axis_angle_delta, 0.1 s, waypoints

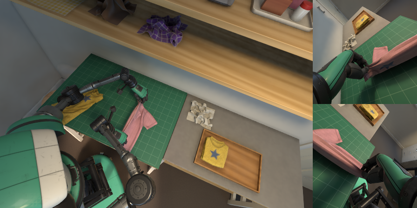R 347 93 124, -11 13 -98, 65 -74 -17, 0, tips 14 45 122, 22 59 126, 4 58 125, -13 53 122, -27 55 109. L 565 265 126, 0 -1 -100, -63 77 -1, 0, tips 17 -47 122, 21 -60 126, 4 -56 124, -13 -53 122, -28 -55 109. Base. Camera 320 -176 1007, 33 37 -87, 87 -49 12

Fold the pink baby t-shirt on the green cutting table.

right position: 0.6 -0.9 0.5; rotation: -1.00 -0.02 -0.04 0.5; thumb: 0.3 1.8 -0.8; index: -0.2 -1.4 -0.5; middle: 0.0 -0.7 -0.3; ring: 0.0 0.0 0.0; little: 0.0 0.0 0.0
left position: 0.6 -0.9 0.5; rotation: -0.66 -0.37 0.65 0.8; thumb: 0.1 -1.7 -0.8; index: -0.1 1.6 -0.6; middle: 0.0 0.4 -0.2; ring: 0.0 0.0 0.0; little: 0.0 0.0 0.0
base: 0.0 0.0 0.0
